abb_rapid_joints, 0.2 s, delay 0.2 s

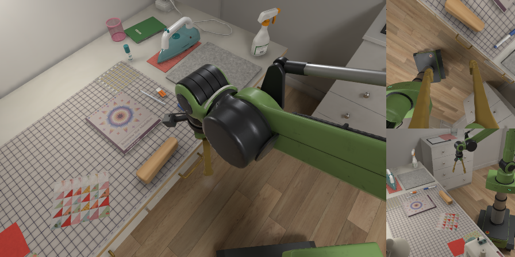R joints 55 2 116 0 90 -58, 356 -435 1132, -1 0 -100, 6 -100 0, 96. Torso joints 271. Camera 384 -167 1690, 0 -53 -85, -100 8 -5
MoveAbsJ [54.6,2.2,116.5,0.0,89.8,-58.2], vmax, fine, tool0;
g_MoveTo 96.0;
Set_torso [271.4];

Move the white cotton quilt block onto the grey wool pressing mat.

MoveAbsJ [46.6,10.4,118.1,0.3,89.2,-51.6], vmax, fine, tool0;
